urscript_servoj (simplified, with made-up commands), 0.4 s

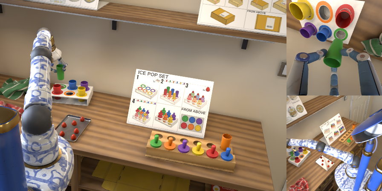R joints -24 64 6 33 -23 66 -46, 736 254 178, 39 -11 -91, 22 98 -2, 40, tips 0 -29 146, 24 13 146, -24 13 145. Torso joints 583. Base. Camera -799 -556 957, 86 17 -48, 23 -97 8
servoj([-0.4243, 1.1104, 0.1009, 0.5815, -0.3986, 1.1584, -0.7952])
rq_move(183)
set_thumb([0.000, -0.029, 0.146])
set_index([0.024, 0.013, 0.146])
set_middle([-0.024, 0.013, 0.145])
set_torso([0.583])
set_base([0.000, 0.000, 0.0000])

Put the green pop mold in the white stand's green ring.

servoj([-0.4215, 1.2230, 0.1021, 0.5372, -0.3915, 1.1271, -0.7926])
rq_move(210)
set_thumb([0.000, -0.019, 0.142])
set_index([0.012, 0.005, 0.141])
set_middle([-0.015, 0.006, 0.141])
